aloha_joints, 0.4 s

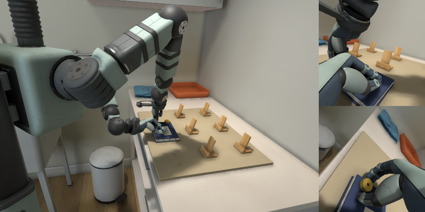R joints 129 19 10 120 -5 18 -46, 475 -154 48, 0 -1 -100, 85 53 0, 32, tips 13 17 105, 20 61 105, 5 62 105, -8 34 55. L joints 83 -19 46 95 -18 81 -6, 398 -243 57, 34 -82 -46, -94 -25 -24, 0, tips 11 -34 104, 18 -41 105, 3 -41 105, -10 -41 101. Torso joints 704. Base. Camera -233 -599 472, 79 48 -38, 53 -85 4
[1.452, -0.334, 0.795, 1.652, -0.315, 1.417, -0.113, 0.00, 0.011, -0.034, 0.104, 0.018, -0.041, 0.105, 0.003, -0.041, 0.105, -0.010, -0.041, 0.101, 2.250, 0.333, 0.177, 2.088, -0.094, 0.316, -0.801, 0.40, 0.013, 0.017, 0.105, 0.020, 0.061, 0.105, 0.005, 0.062, 0.105, -0.008, 0.034, 0.055, 0.704, 0.000, 0.000, 0.000]

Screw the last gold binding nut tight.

[1.441, -0.338, 0.786, 1.640, -0.312, 1.406, -0.110, 0.00, 0.012, -0.037, 0.103, 0.018, -0.041, 0.104, 0.004, -0.040, 0.105, -0.010, -0.043, 0.102, 2.151, 0.340, 0.085, 1.751, -0.421, -0.402, -1.496, 0.40, 0.012, 0.016, 0.105, 0.020, 0.062, 0.105, 0.005, 0.062, 0.105, -0.008, 0.034, 0.055, 0.704, 0.000, 0.000, 0.000]
